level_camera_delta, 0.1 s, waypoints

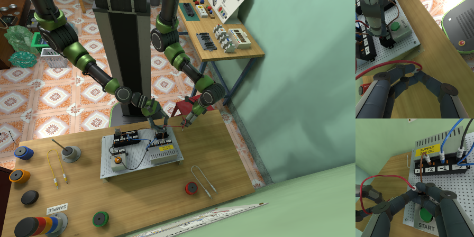R 29 708 358, 59 48 -65, -80 30 -52, 0, tips 0 -3 142, 12 10 147, -12 -1 143. L 137 741 411, -48 78 -40, 26 56 79, 0, tips 0 8 145, 12 -8 146, -12 1 143. Base. Camera 801, 12 86 51, 99 -13 0

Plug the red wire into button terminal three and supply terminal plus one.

R501508498500499501500t500526483i500474486m500485491 L500500499500500500501t500487494i500519490m500506497 B500500500
